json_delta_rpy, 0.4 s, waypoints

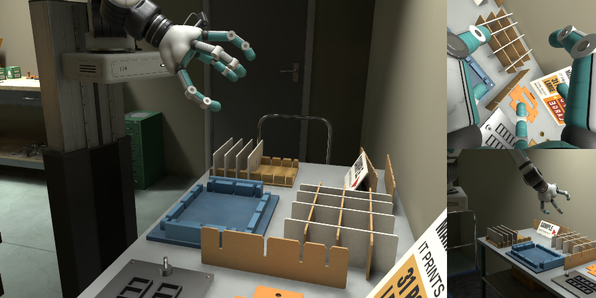R 614 -181 332, 70 41 -58, 46 -89 -7, 119, tips 0 -71 147, 63 -20 147, 39 53 147, -39 53 147, -63 -20 147. Base. Camera 1022 -809 416, -53 80 -28, 83 56 0

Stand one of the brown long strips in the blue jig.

{"arm": {"position": {"x": 52.4, "y": -41.7, "z": -42.9}, "rotation": {"roll": -9.3, "pitch": 15.0, "yaw": -6.0}, "grip": 0.56, "thumb": {"thumb_x": 0.0, "thumb_y": 13.8, "thumb_z": 0.0}, "index": {"index_x": -16.9, "index_y": 5.2, "index_z": 0.0}, "middle": {"middle_x": -11.0, "middle_y": -14.2, "middle_z": 0.0}, "ring": {"ring_x": 11.0, "ring_y": -14.2, "ring_z": 0.0}, "little": {"little_x": 16.9, "little_y": 5.2, "little_z": 0.0}}, "base": {"forward": -0.1, "left": -0.1, "turn_left": 0.0}}
